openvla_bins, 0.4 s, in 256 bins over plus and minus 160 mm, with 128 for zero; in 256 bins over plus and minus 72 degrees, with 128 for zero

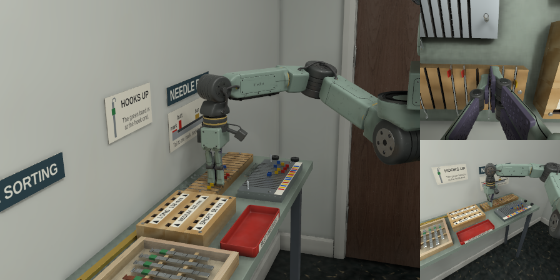R 18 102 1354, 3 96 28, -35 27 -90, 1. Base. Camera 523, -3 -96 -28

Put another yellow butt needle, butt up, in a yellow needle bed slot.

150 108 128 128 128 128 0 128 128 128
